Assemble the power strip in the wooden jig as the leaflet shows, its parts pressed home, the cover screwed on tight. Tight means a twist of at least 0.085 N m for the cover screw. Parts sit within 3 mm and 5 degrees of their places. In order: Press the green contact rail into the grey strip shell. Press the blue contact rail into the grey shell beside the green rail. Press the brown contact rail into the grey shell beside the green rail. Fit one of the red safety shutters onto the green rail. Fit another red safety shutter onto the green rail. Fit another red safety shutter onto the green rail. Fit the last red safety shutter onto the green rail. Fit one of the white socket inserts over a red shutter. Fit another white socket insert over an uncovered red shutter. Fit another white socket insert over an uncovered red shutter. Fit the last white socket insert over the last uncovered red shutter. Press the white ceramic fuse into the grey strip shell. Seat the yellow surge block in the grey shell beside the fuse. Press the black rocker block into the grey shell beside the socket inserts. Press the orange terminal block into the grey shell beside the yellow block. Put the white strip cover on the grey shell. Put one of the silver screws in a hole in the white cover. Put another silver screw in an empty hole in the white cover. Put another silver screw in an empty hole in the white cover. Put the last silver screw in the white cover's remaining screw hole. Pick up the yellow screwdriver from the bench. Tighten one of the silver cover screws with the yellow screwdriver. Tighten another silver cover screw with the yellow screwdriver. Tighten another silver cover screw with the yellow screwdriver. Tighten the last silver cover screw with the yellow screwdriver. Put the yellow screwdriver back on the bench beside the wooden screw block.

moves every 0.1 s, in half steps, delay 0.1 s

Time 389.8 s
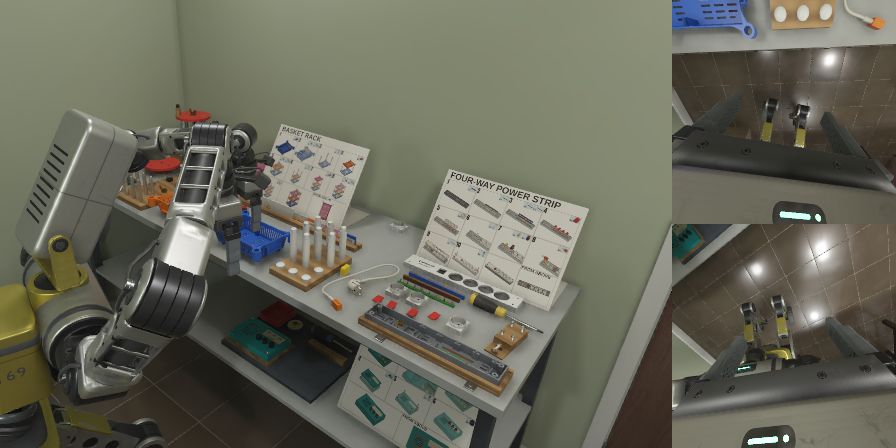C527 R454619447500600500559500419110e453594382 L451644536500600500559500419110e381603542

hold
R500496500 L500496500
R500486500e500486500 L500486500e500486500
R500472500e500470500 L500472500e500470500
R500460500e500460500 L500460500e500460500
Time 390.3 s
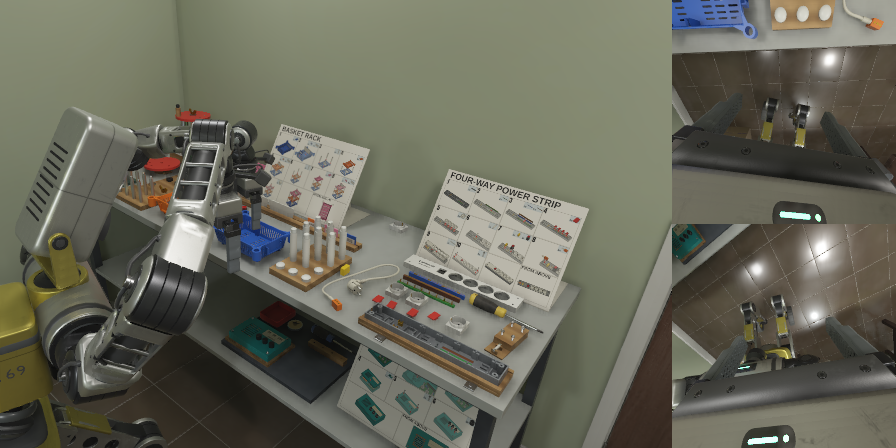C527 R454615447500600500559500419110e453591382 L451641536500600500559500419110e381600542

R500452500e498458502 L500452500e502458498
R500452500e498458502 L500452500e502458498
R500454500e500458502 L500454498e502458498
R500458500e500458500 L500458498e500458500
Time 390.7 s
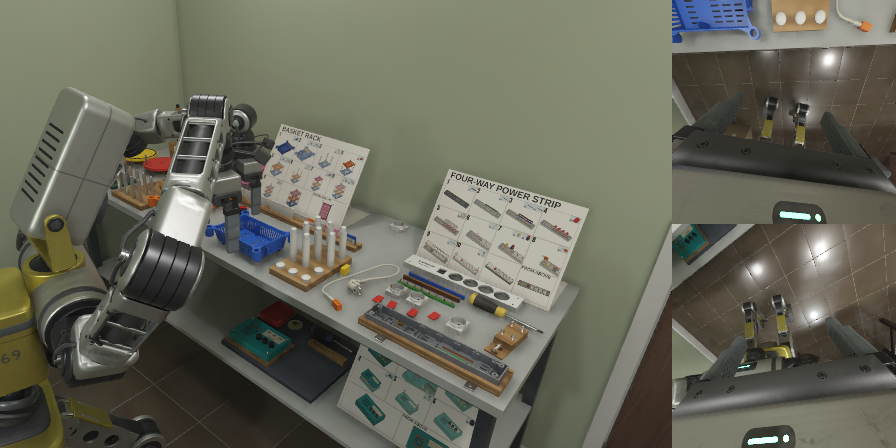C527 R454605447500600500559500419110e452582382 L451631536500600500559500419110e381591542

R500460500e500458500 L500460500e500458500
R500462500e500460500 L500460502e500460500
R500462500e500460500 L500460500e500462500
R500462500e500462500 L500462500e500462502
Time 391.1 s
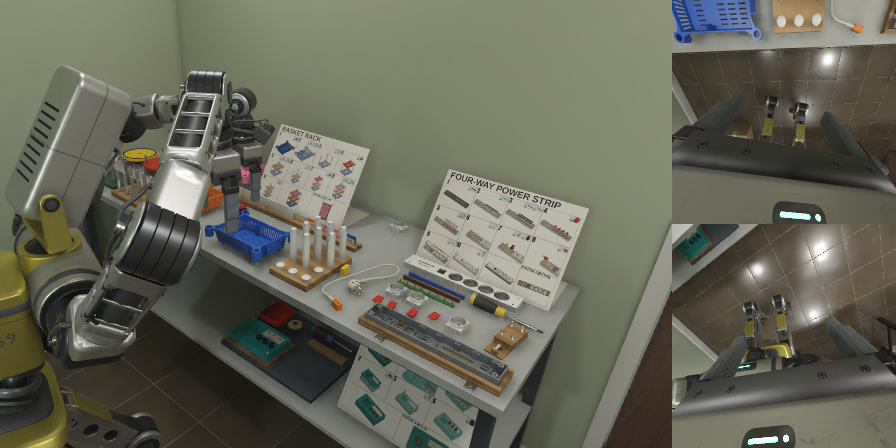C527 R454596447500600500559500419110e452573382 L451621536500600500559500419110e381582542

R500460500e500460500 L500464500e500460500
R500460500e500460500 L500462500e500460500
R500462500e500460500 L500460500e500460500
R500466500e502462498 L500464500e500462502
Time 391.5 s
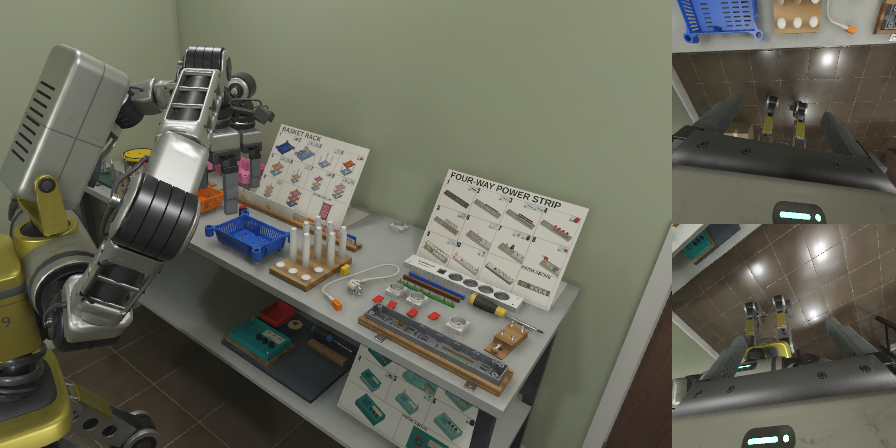C527 R454588447500600500559500419110e452564382 L451613536500600500559500419110e381573542

R500474500e503466495 L500474500e499464504
R500488500e502480498 Le499480504
hold
hold
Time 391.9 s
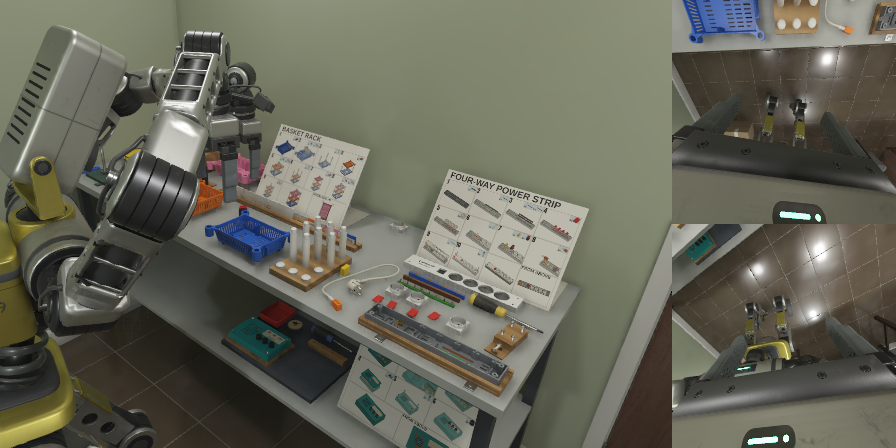C527 R454584447500600500559500419110e453560382 L451610536500600500559500419110e381569543

hold
hold
hold
L502500498
L505502493493498497500
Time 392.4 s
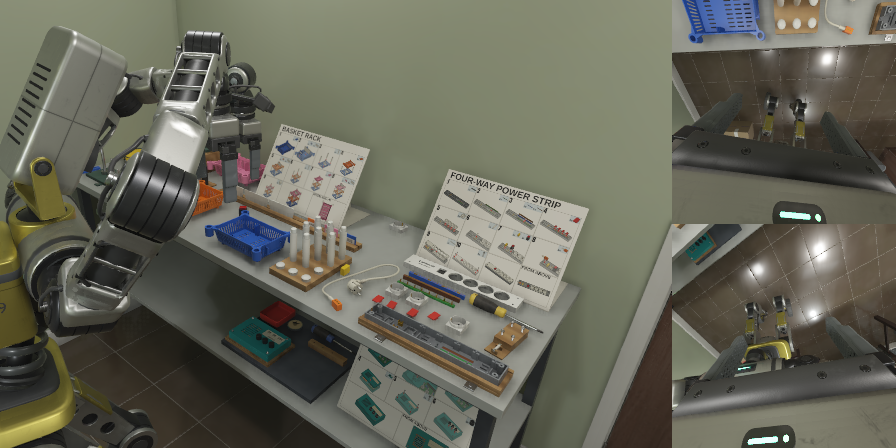C527 R454584447500600500559500419110e453560382 L451610536500600500559500419110e381569542

L508508485487496494500
L512512476481492493500
L517514467472490492500
L521514456462486490500
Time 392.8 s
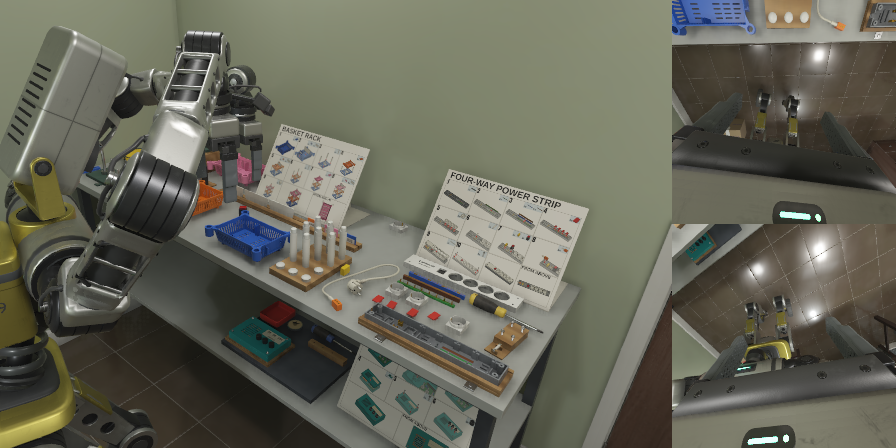C527 R454584447500600500559500419110e453560382 L453612532504599489562489423110e381571545

L524508449455480487500
L525500445447476489500
L527490441438472490500e487534533
L531476442430466494500e484538535
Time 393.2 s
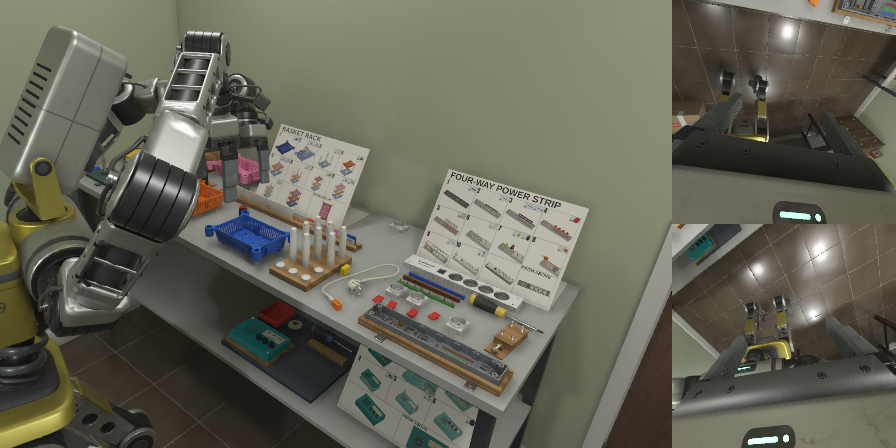C527 R454584447500600500559500419110e453560382 L458613521516588456571459443110e379578552

L530458450423460499500
L530442464416456504500
L530428485406452510500
L530416509399452517500
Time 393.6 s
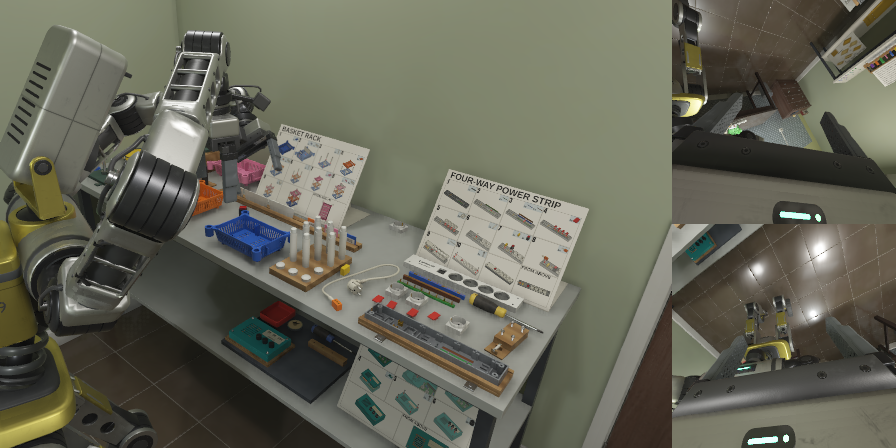C527 R454584447500600500559500419110e453559382 L465603511535551421581442499110e374589561

L527410542393452524500
L525414575386452531500
L520426608378454537500
L511444640373458542500
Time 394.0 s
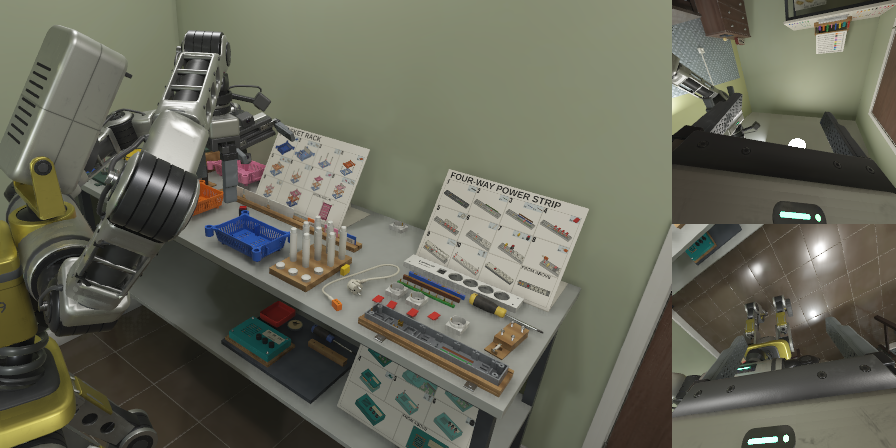C527 R454584447500600500559500419110e453559382 L471584522561493421578488562110e365603568

L504472666370462546500
L492504680368466547500
L478538680366470545500
L464570672363474543500
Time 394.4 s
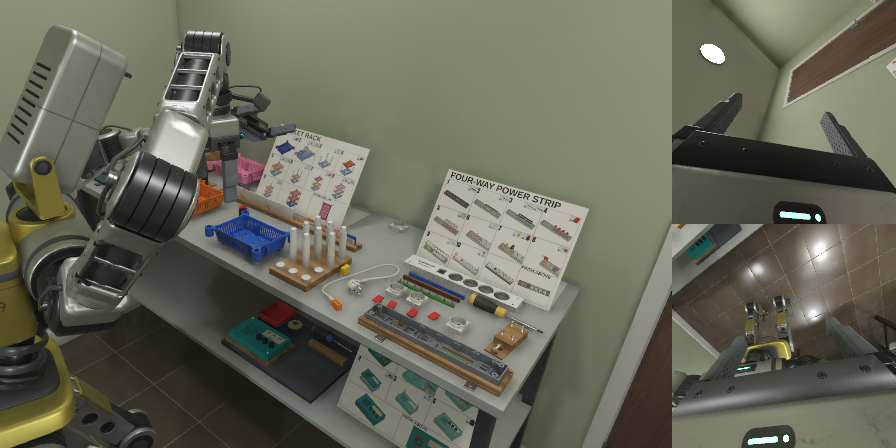C527 R454584447500600500559500419110e453559382 L471581558587464468548573548110e350615571

L451600656363476543500
L437622630365478541500
L426636600367478541500e423530487
L414644569371478540500e426512484
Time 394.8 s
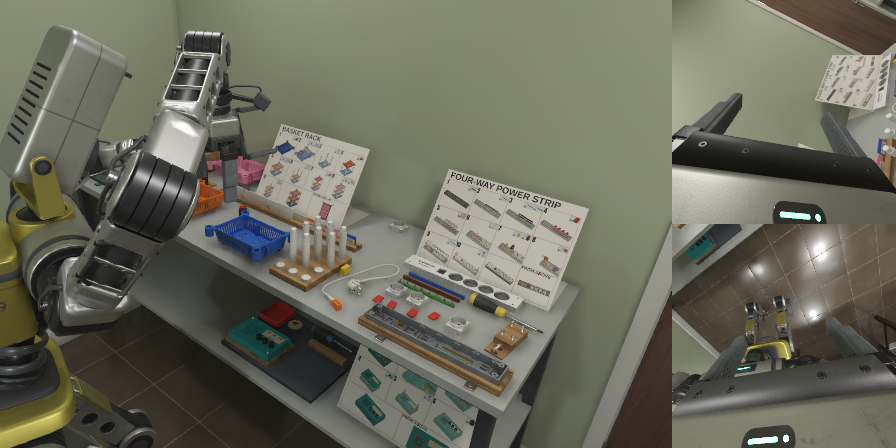C527 R454584447499600500559500419110e453560382 L460604590598488513516590460110e334624570

L395650548377474541500e421500479
L365658543390466545500e412490470
L339650543407460550500e411476464
L326628529422460552500e418462461
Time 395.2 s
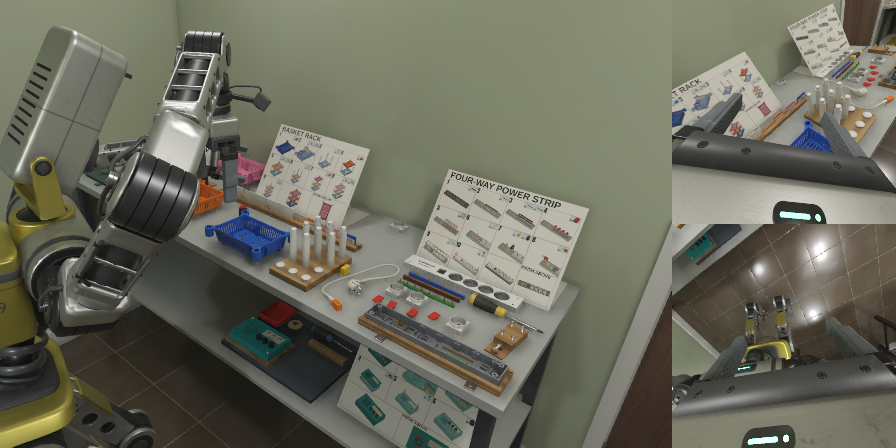C527 R454584447499600500559500419110e453560382 L434637602589539524512531406110e315622564

L327600511433462550500e431454461
Re500498502 L332576504448466549500e445446463
R500500500 L343552506463470547500e460440466
L348534503471476547500e470436469
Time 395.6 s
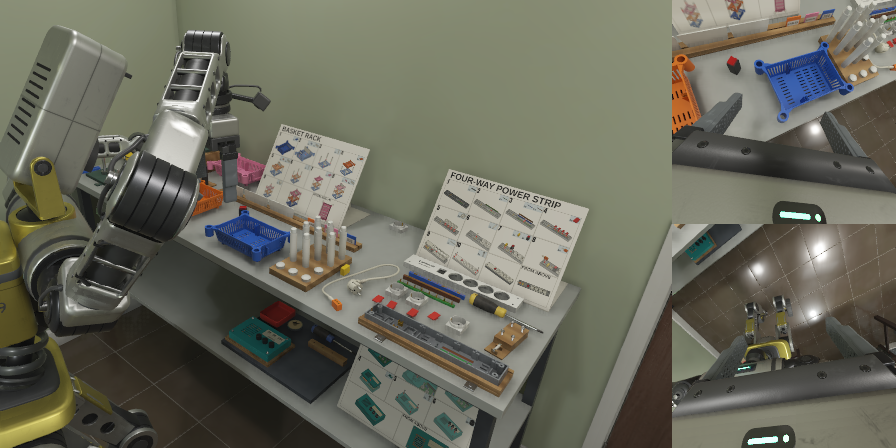C527 R454584447500600500559500419110e453560382 L398657605561577518534496406110e302610556

L364512499479480544500e479440471
L383500493483484541500e490444477
L399492491484486537500e499442480
L415484488485488533500e503448483
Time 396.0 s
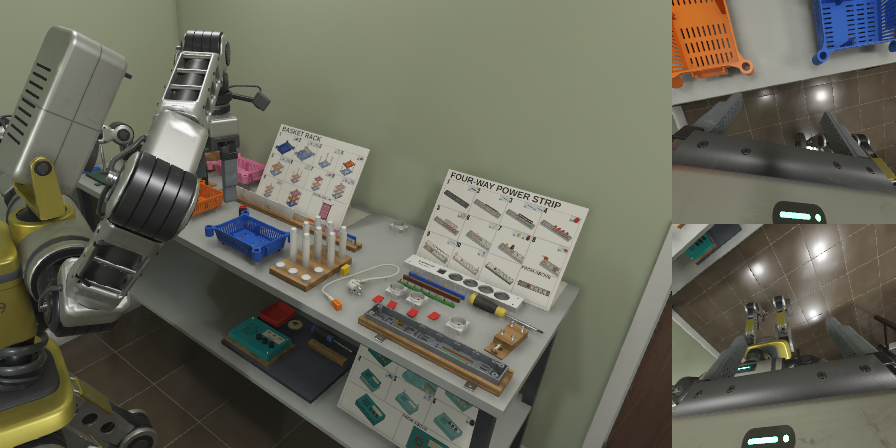C527 R454584447500600500559500419110e453560382 L370659604531595512549495413110e299596550

L429478486487490529500e506454485
L443478485488492524500e510458488
L455480485490494522500e510464490
L465482488493494517500e511470492
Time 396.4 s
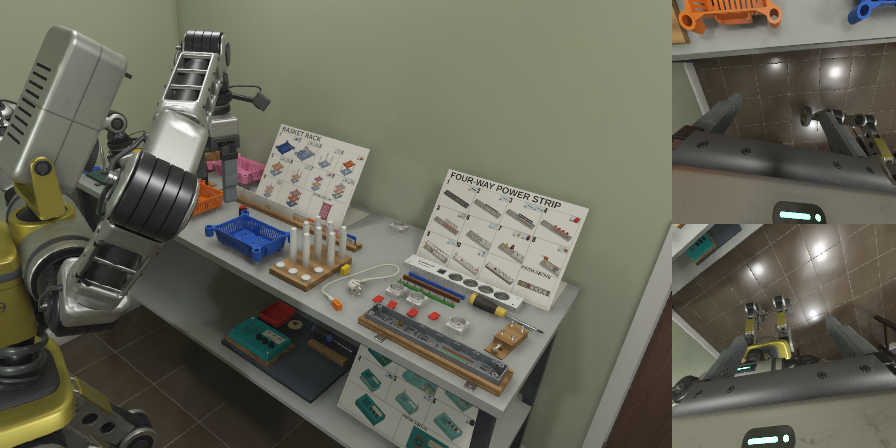C527 R454584447500600500559500419110e453560382 L355655601510599504557497418110e300587547

L474484490494496513500e509476494
L483488493496498511500
L491492495497498507500
hold
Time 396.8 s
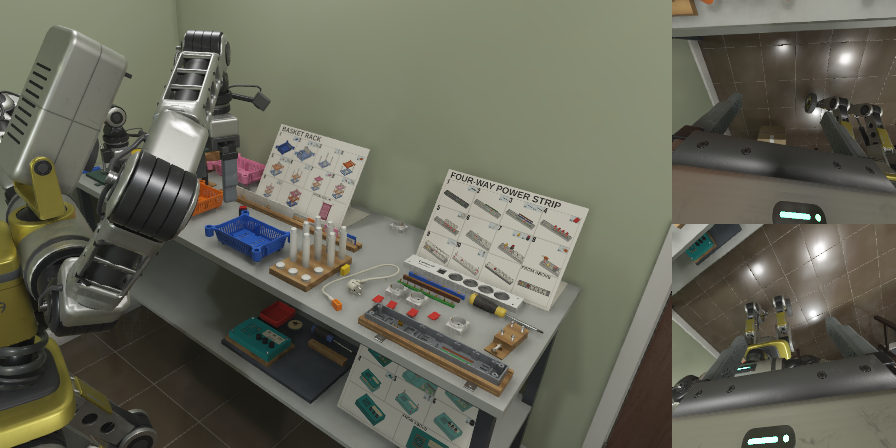C527 R454584447500600500559500419110e453559382 L350652599500600500559500419110e302583547

hold
hold
B501500499
B503500494
B508500487
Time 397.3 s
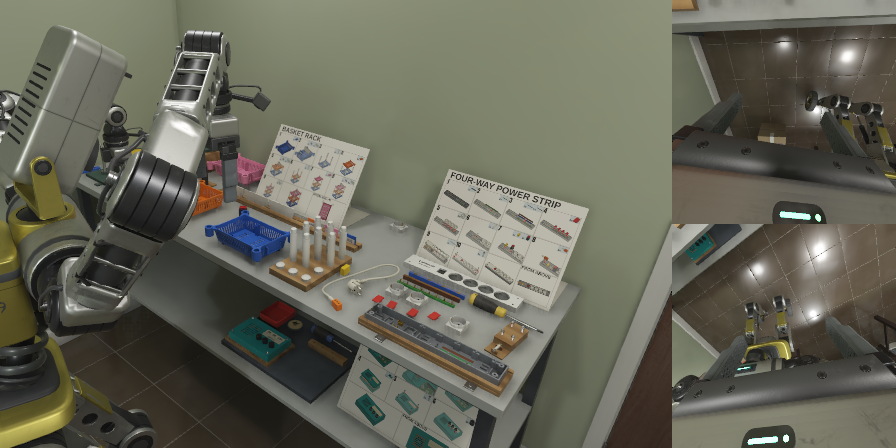C527 R454584447500600500558500419110e453559381 L351651599500600500559500419110e303583547

L500500500 B513500479
L502500502 B518500472
B522499465
B527499458
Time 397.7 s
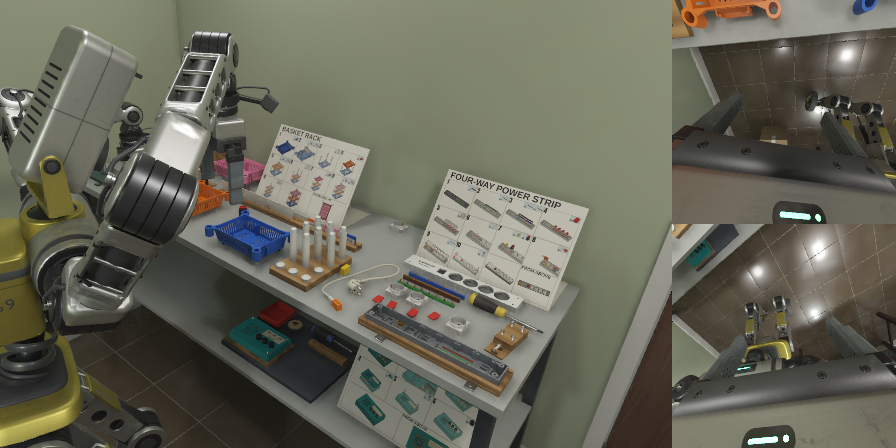C527 R459584445500600500553500415110e453559379 L367651603500600500553500415110e318583557

R502500498 L502500500 B531498451
B534498445
L502502500 B537498440
B541498435
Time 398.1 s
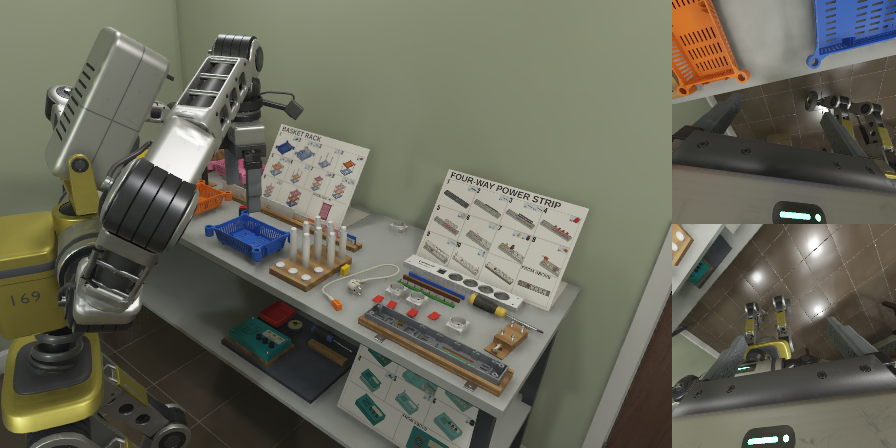C527 R470584437500600500539500408110e454560373 L403651609500600500539500408110e349584571

L502500500 B544497430
B546497426
B548497423
B549496420
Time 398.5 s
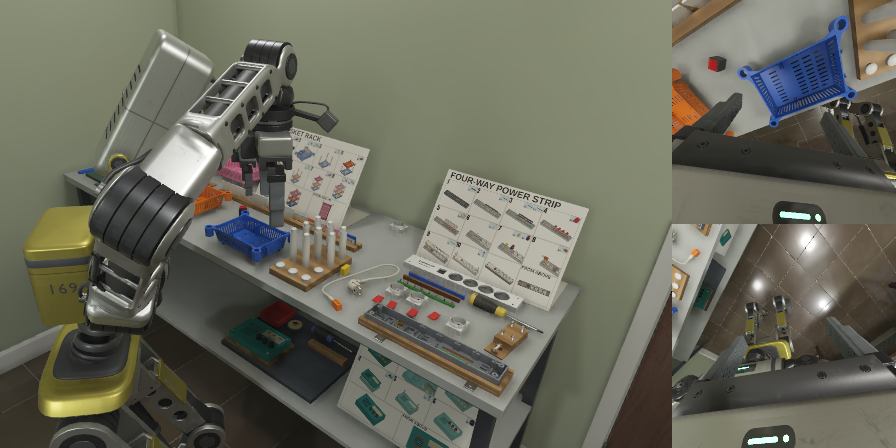C527 R483584426500600500518500402110e453560366 L455652607500600500519500402110e396584582

B551496418
B551496417
B552496417
B551496418
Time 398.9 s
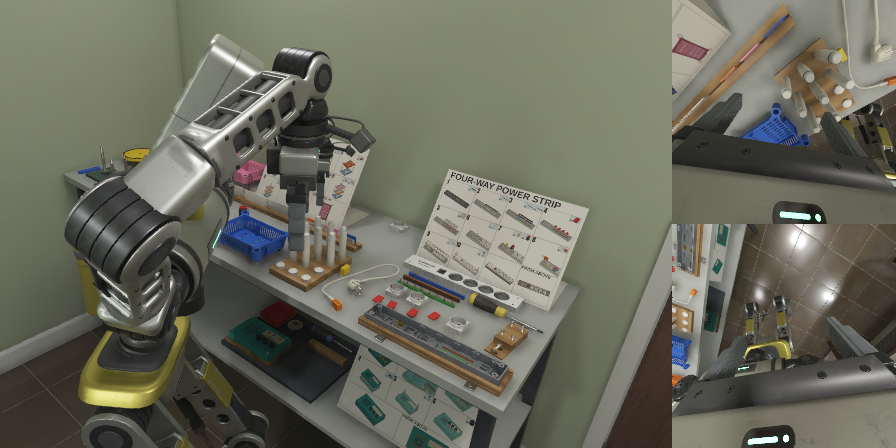C527 R495584409500600500493500400110e451560358 L513652592500600500494500400110e449584582

B551496419
B550496420
B548497422
B546497425
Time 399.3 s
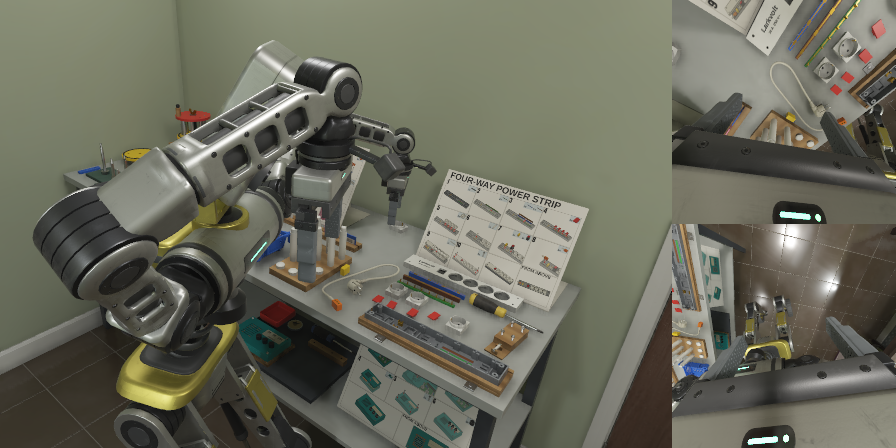C527 R501584389500600500469500405110e447560352 L564652562500600500469500405110e499584569

B544497429
B541497434
B538498439
B535498444
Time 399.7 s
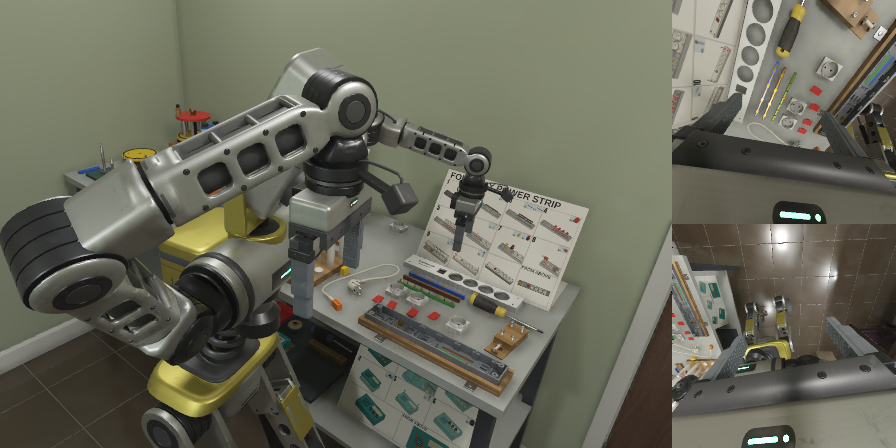C527 R503584372500600500449500414110e442560347 L601652528500600500450500413110e538584549

B531499450
B527499456
L498500502 B523499463
B518499471
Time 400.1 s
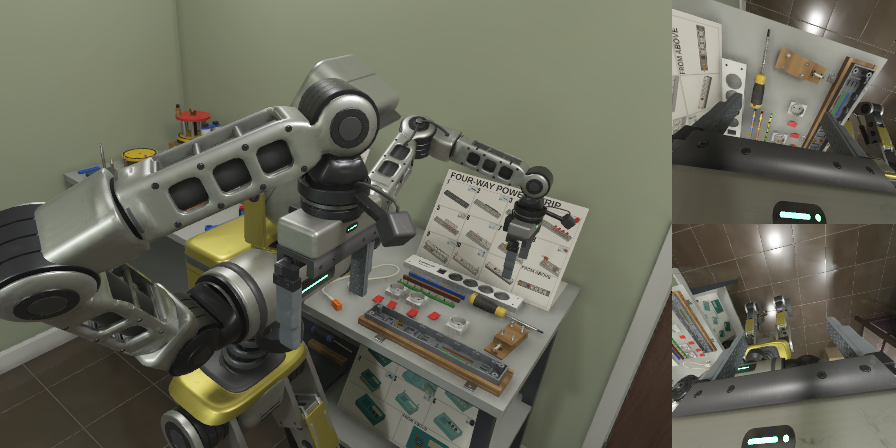C527 R502584360500600500437500422110e438560344 L621652500500600500438500422110e561584532

B514500478
R500500502 B509500485
L499500504 B504500493
B496500499
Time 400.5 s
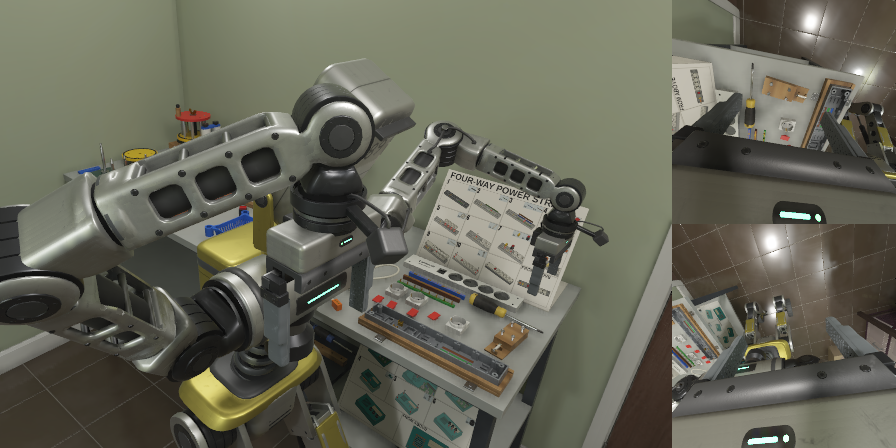C527 R502584355500600501433500426110e437560344 L629652488500600500433500426110e568584525

B485500502
B472500503
L498498500 B459500503
B449500504
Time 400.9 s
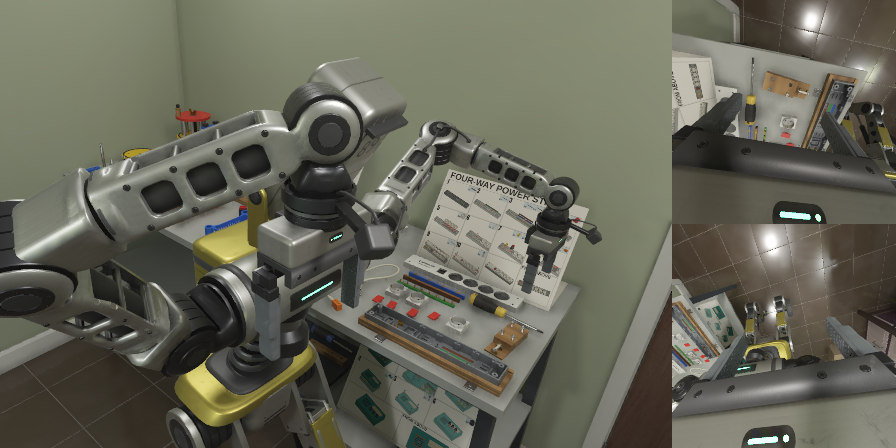C527 R496584361500600501433500426110e430559351 L622652495500600500434500425110e559583533

B443500505
B439500505
B438500505
B441500505
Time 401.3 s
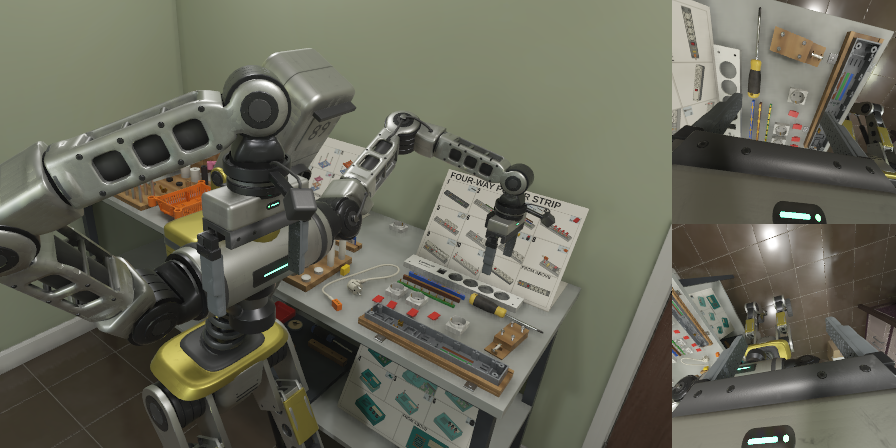C527 R478584378500600500434500425110e411559368 L602652514500600500435500424110e538584552

B447500505
B455500504
B466500503
B479500501
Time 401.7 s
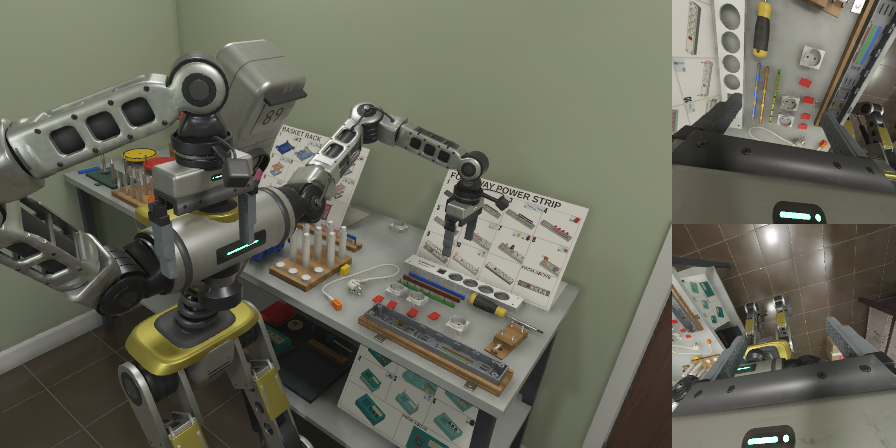C527 R462584394500600500435500424110e397559380 L585652531500600500436500423110e522584566

B491500500
hold
hold
hold
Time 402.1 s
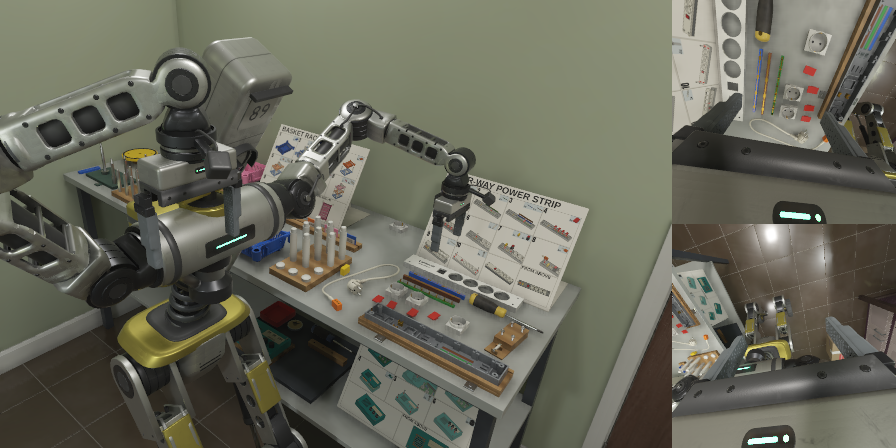C527 R459584396500600500435500424110e396559382 L582652533500600500436500423110e520583567

hold
hold
hold
L497514505
L493532509500500500460
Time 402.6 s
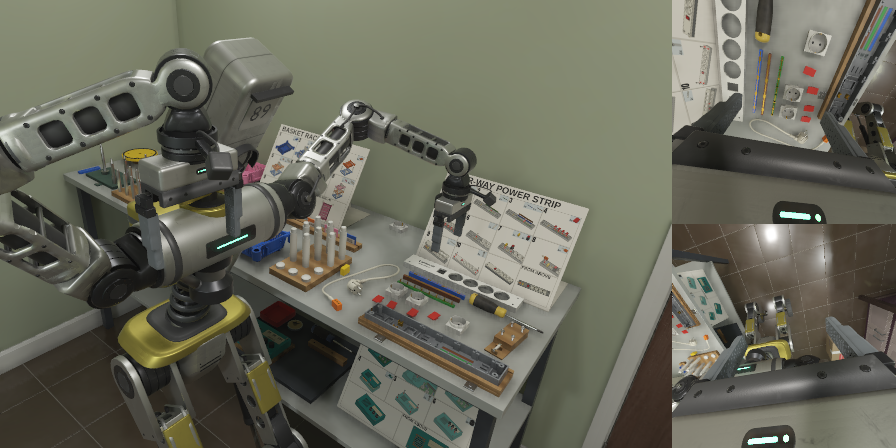C527 R459584396500600500435500424110e396559382 L582652533500600500436500423110e520584568

L490554516500498500460
L488572522500498500460
L484586525500498500460
L482592527500498500460
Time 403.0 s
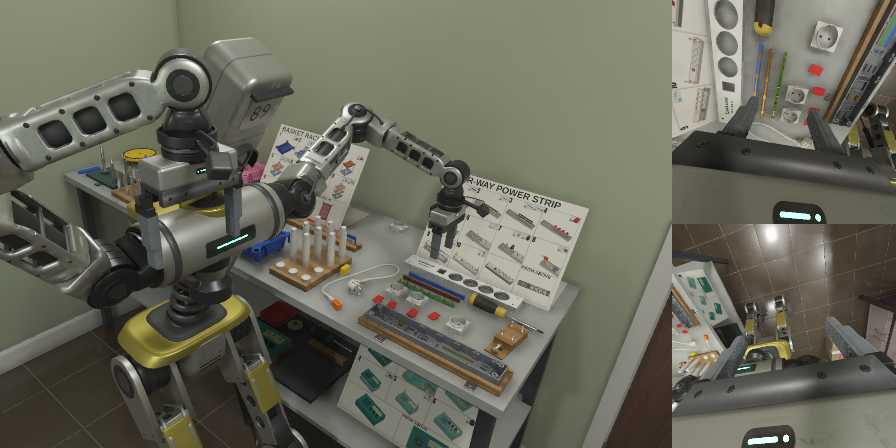C527 R459584396500600500435500424110e396559382 L580665537500600500437500423054e520587569

L486588523500498500475
L489578518
L492558513
L495538509
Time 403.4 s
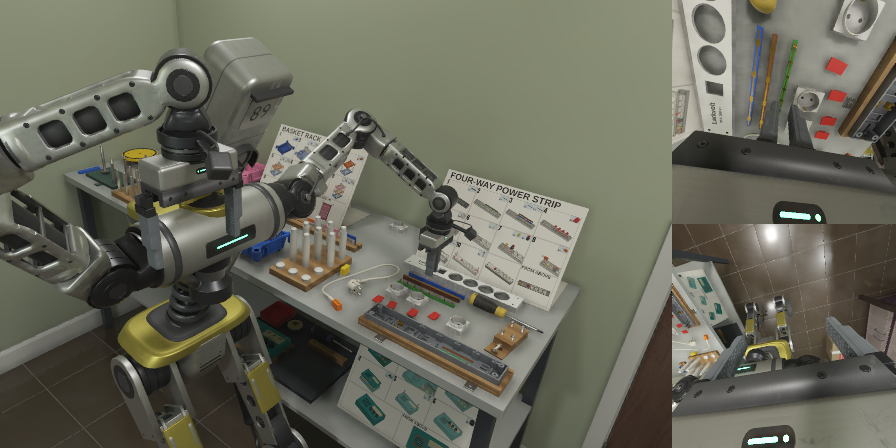C527 R459584396500600500435500424110e396559382 L577683542499600500438499422014e522591570

L498518502
hold
hold
hold
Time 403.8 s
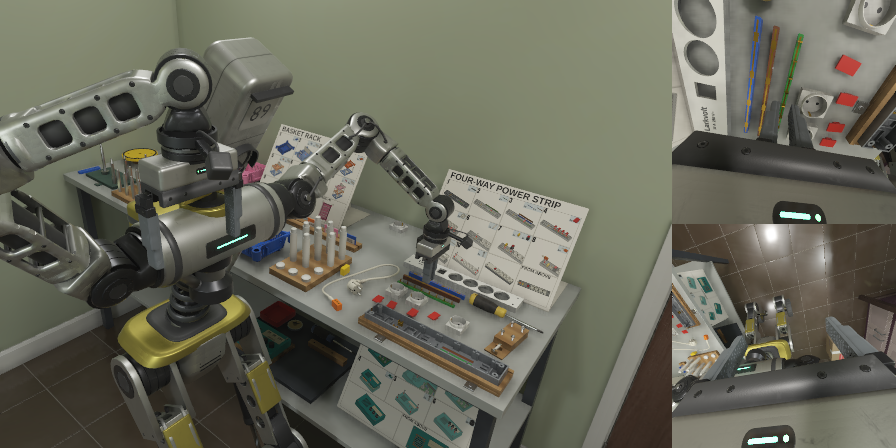C527 R459584396500600500435500424110e396559382 L576687542500600500438500422014e523592570

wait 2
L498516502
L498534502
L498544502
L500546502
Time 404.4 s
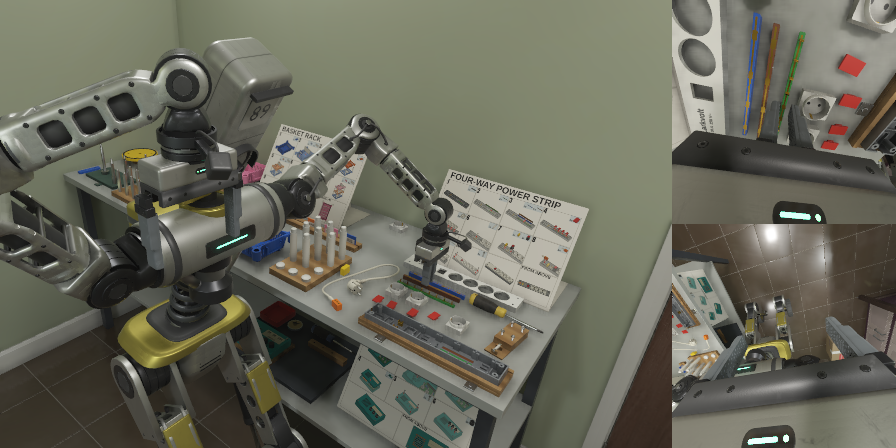C527 R459584396500600500435500424110e396559382 L576691543500600500438500422014e525595570

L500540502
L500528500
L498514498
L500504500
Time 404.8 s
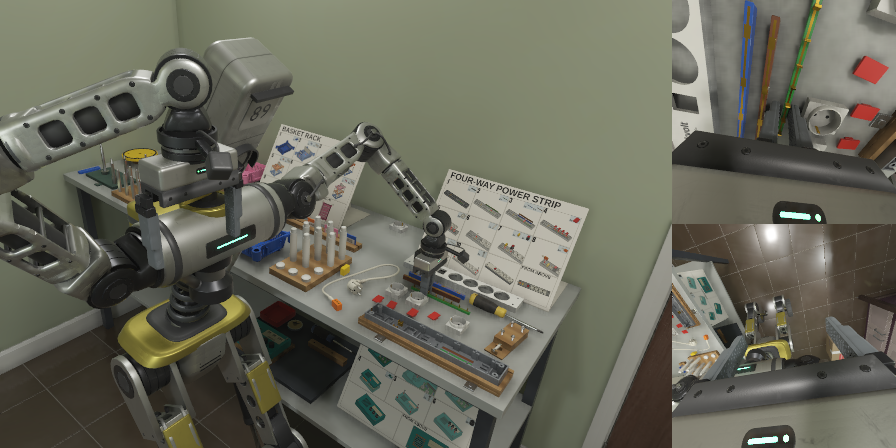C527 R459584396500600500435500424110e396559382 L576699543500600500438500422014e527599570

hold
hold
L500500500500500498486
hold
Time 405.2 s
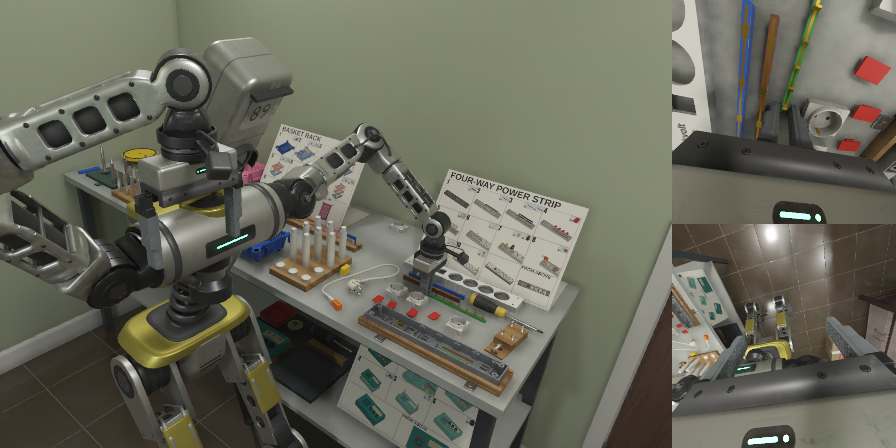C527 R459584396500600500435500424110e396559382 L576699543500600500438500422014e526599570

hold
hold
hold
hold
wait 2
